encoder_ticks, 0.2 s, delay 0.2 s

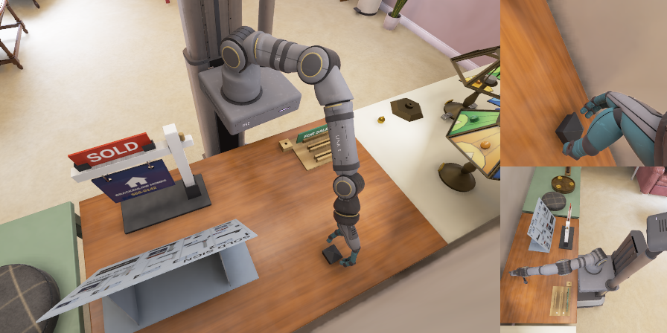R joints -26 71 -32 70 4 12 13, 655 4 758, -1 -34 -94, 100 -1 0, 55, tips 13 6 105, 18 72 105, 4 74 105. Torso joints 537. Base. Camera 708 -333 1515, -47 28 -84, 48 88 2
1748,2854,1682,2844,2092,2185,2199,55,13,6,105,18,72,105,4,74,105,537,0,0,2048

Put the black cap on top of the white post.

1761,2888,1686,2827,2095,2164,2204,55,13,5,104,18,73,105,4,73,105,538,0,0,2048
